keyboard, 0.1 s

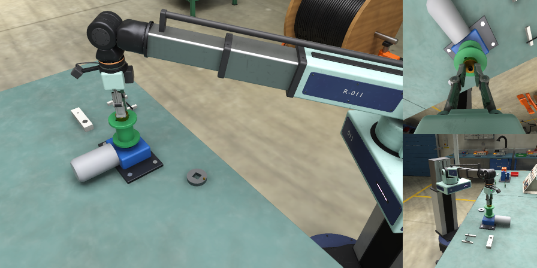R -222 573 760, 0 100 0, -7 0 100, 19. Base. Camera 755, 0 66 75, 100 0 0

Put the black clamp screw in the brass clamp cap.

> z5
